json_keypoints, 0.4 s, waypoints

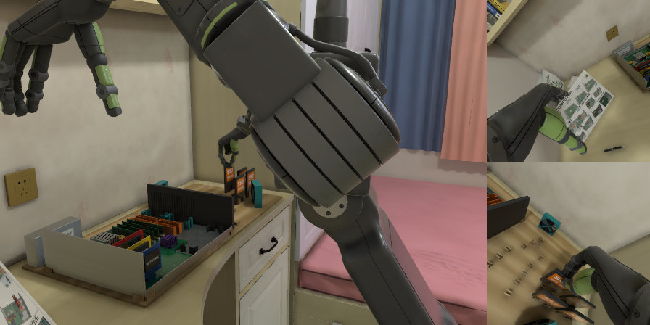R 404 -541 151, 0 0 -100, 99 -13 0, 2, tips 15 39 124, 23 56 125, 6 56 126, -10 40 58, -21 40 53. L 283 428 474, 0 -2 -100, -100 0 0, 96, tips 15 12 123, 21 -106 124, 4 -106 125, -13 -107 122, -28 -104 102. Base. Camera -54 852 531, 27 -93 -25, -96 -28 -1
{"right": {"points": [403.5, -541.0, 271.3, 393.3, -539.1, 151.3, 414.7, -541.9, 151.4], "thumb": [15.2, 39.3, 124.4], "index": [23.1, 56.3, 125.1], "middle": [6.3, 55.6, 125.7], "ring": [-9.6, 40.3, 58.4], "little": [-21.3, 40.1, 53.2]}, "left": {"points": [282.3, 429.4, 594.3, 224.7, 427.4, 474.1, 340.7, 427.7, 474.5], "thumb": [15.1, 12.0, 123.1], "index": [21.1, -105.7, 124.2], "middle": [4.0, -106.2, 125.3], "ring": [-12.5, -106.9, 121.5], "little": [-28.1, -104.4, 102.2]}, "base": [0.0, 0.0, 0.000]}

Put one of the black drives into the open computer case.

{"right": {"points": [453.9, -447.6, 321.6, 446.0, -454.0, 201.6, 465.0, -447.5, 201.7], "thumb": [17.1, 59.5, 116.0], "index": [22.1, 46.3, 121.1], "middle": [5.5, 45.3, 120.6], "ring": [-10.1, 41.2, 56.7], "little": [-21.3, 41.3, 51.0]}, "left": {"points": [283.1, 429.7, 594.0, 225.3, 427.7, 473.9, 341.3, 428.0, 474.2]}, "base": [0.1, 0.0, 0.000]}
